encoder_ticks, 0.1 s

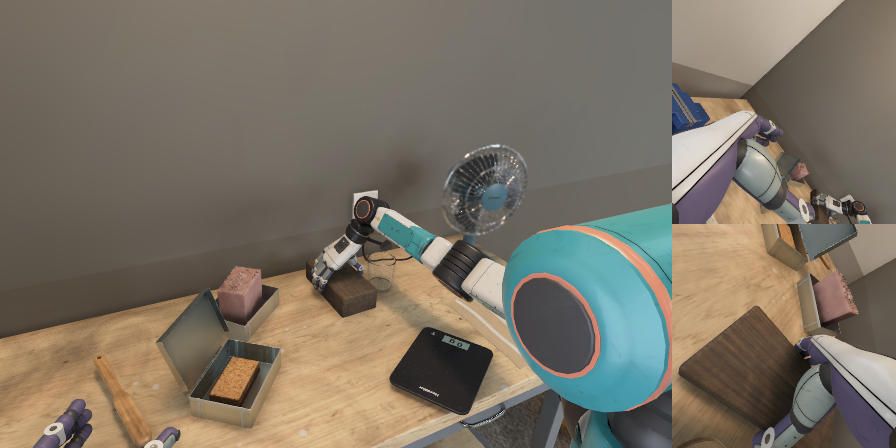R joints 60 56 -20 33 -110 80 93, 534 -652 41, 3 -29 -96, 70 69 -19, 93, tips 15 -14 118, 21 111 114, 4 115 117, -13 114 114, -28 109 93. L joints 36 19 7 115 77 -75 69, 526 112 329, -4 -100 -3, -99 3 10, 93, tips 15 10 122, 21 -103 119, 4 -105 123, -13 -106 119, -28 -101 98. Torso joints 411. Camera 232 346 703, 28 -86 -43, -95 -32 3
2728,2683,1824,2428,798,2957,3104,93,15,-14,118,21,111,114,4,115,117,-13,114,114,-28,109,93,2460,2264,2123,3358,2921,1193,2832,93,15,10,122,21,-103,119,4,-105,123,-13,-106,119,-28,-101,98,411

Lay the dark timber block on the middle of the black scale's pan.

2728,2683,1824,2429,798,2957,3105,93,15,-2,121,21,105,116,4,111,118,-13,110,116,-28,106,96,2460,2264,2123,3358,2921,1193,2831,93,15,10,122,21,-103,119,4,-105,123,-13,-106,119,-28,-101,98,411
